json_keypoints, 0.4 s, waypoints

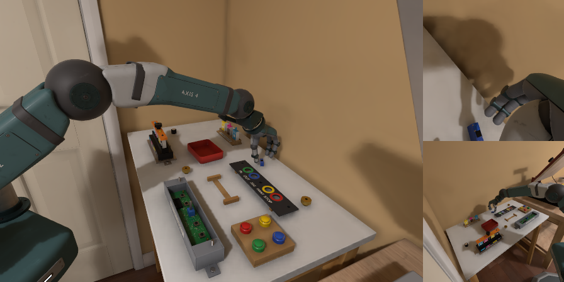R 443 650 893, 4 6 -100, 52 85 7, 40, tips 15 19 124, 24 75 125, 6 74 125. Base. Camera 561 -27 1263, -37 83 -43, 91 41 0
{"arm": {"points": [438.8, 643.4, 1012.5, 427.3, 624.7, 890.8, 458.9, 675.9, 894.9], "thumb": [15.4, 19.2, 124.4], "index": [23.9, 74.6, 125.2], "middle": [6.4, 74.5, 125.2]}, "base": [0.0, 0.0, 0.000]}

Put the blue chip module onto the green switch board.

{"arm": {"points": [439.0, 642.7, 998.2, 427.4, 624.1, 876.4, 459.1, 675.5, 880.6], "thumb": [15.4, 19.4, 124.4], "index": [24.0, 74.5, 125.2], "middle": [6.4, 74.4, 125.2]}, "base": [0.1, 0.0, -0.001]}
